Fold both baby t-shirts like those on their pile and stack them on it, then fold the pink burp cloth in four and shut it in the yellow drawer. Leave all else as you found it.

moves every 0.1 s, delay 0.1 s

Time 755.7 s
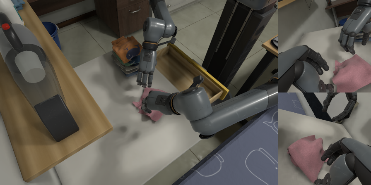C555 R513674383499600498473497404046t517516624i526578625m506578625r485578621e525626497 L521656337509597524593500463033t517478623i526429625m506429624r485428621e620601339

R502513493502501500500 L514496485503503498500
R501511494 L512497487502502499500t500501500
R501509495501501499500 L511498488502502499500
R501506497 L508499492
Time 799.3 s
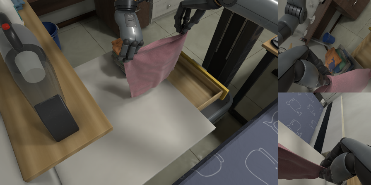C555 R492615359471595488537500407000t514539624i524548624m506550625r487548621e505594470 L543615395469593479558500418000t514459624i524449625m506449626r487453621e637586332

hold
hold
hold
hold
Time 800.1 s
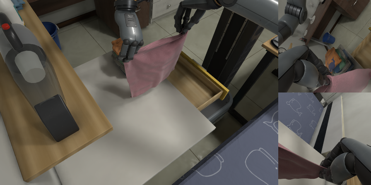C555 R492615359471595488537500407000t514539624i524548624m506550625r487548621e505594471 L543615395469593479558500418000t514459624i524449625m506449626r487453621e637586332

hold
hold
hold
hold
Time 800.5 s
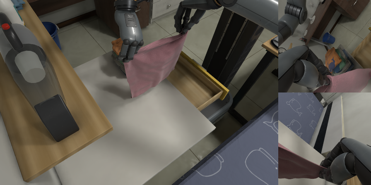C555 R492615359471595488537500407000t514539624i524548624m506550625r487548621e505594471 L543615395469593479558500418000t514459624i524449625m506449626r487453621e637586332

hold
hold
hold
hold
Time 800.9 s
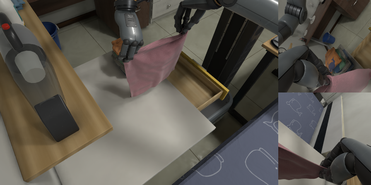C555 R492615359471595488537500407000t514539624i524548624m506550625r487548621e505594471 L543615395469593479558500418000t514459624i524449625m506449626r487453621e637586332

hold
hold
R499500499 L501500500
R499504497500502500500 L501505499
R500508494499504501500 L500510498
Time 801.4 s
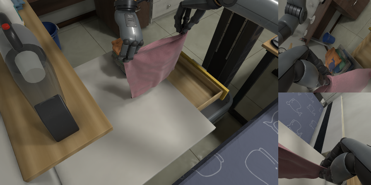C555 R492615359471595488537500407000t514539624i524548624m506550625r487548621e505594470 L543615395469593479558500418000t514459624i524449625m506449626r487453621e637586332

R501512492499505502500 L500514496
R502513491499504502500 L501516495
R503515490499503503500 L502518494
R505516489499502503500 L503520493
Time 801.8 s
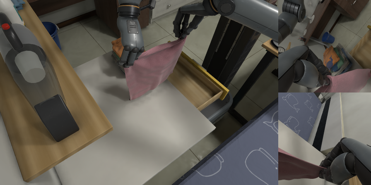C555 R492620356468594489532500405000t514539624i524548624m506550625r487548621e506596469 L542621394469593479558500418000t514459624i524449625m506449626r487453621e639588332

R507516487498500504500 L505521491
R508517486498500504500 L507521489
R509518484499500503500 L510521486
R510518483 L512522484
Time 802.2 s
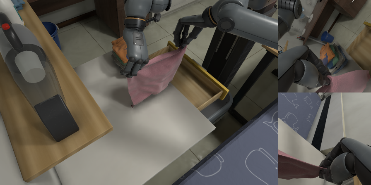C555 R495626351463592488531500405000t514539624i524548624m506550625r487548621e509599466 L544630390469593478558500418000t514459624i524449625m506449626r487453621e644590333

R511518483 L513522483
R512519482 L514522482500500501500
R512519482 L515522481499499502500
R512518482 L516521481498499502500e523487504
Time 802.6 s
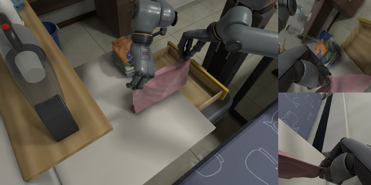C555 R500635344462592488531501405000t514539624i524548624m506550625r487548621e513601460 L548639383468592478558501418000t514459624i524449625m506449626r487453621e654588335

R512518482 L516521481497500502500
R511519482 L515522481498500503500
R511519482499501500500 L515521481498500503500
R511518483 L515520482
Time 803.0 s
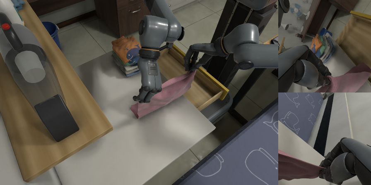C555 R505642337462592488531501405000t514539624i524548624m506550625r487548621e518603453 L554648375464590475558500418000t514459624i524449625m506449626r487453621e663584337

R510517484 L514520483499499501500
R509517485 L513519484499499502500
R509515486 L512518485498500502500
R508514487 L511517486
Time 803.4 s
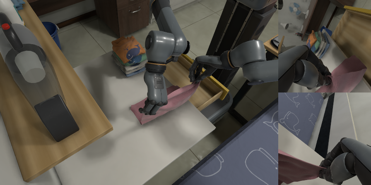C555 R509649331461591488530500405000t514539624i524548624m506550625r487548621e524604447 L559655368462588473558500419000t514459624i524449625m506449626r487453621e669582340

R507513489 L510515488499499501500
R506511490 L509513489
R505509492 L508511491
R504508493 L507509493500500500500
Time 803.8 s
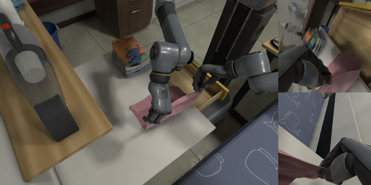C555 R513656325461591488530500405000t514539624i524548624m506550625r487548621e530603442 L563662362460587471558500419000t514459624i524449625m506449626r487453621e673584342

R502505496 L505505495
hold
hold
L501501500
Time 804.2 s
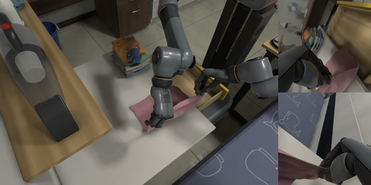C555 R515658324461591488530500405000t514539624i524548624m506550625r487548621e532603440 L565665360459587471558501419000t514459624i524449625m506449626r487453621e675585343

hold
hold
hold
R497500503 L500501503499500500500
R495500507 L499501506498500500500
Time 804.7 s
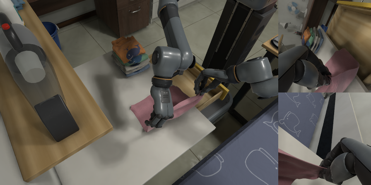C555 R515658324461591488530500405000t514539624i524548624m506550625r487548621e532603440 L565665360459587471558500419000t514459624i524449625m506449626r487453621e675585343

R493501510499499500500 L497501508497500500500
R492501511 L497502508497500500500
R491502513 L496502509496500500500
R491502514499499499500 L496503511496500500500
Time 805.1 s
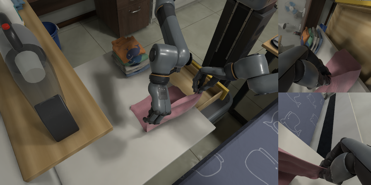C555 R512658327461591486531499405000t514539624i524548624m506550625r487548621e529605444 L563665363458585468558498418000t514459624i524449625m506449626r487453621e672585342

R489504515e487504517 L495504512496500500500e491505496
R489505516498499499500 L494505512496500499500e491510498
R488507518498499498500 L494506512496500499500e493515501
R488509519498498497500 L494508512496499500500e495518503
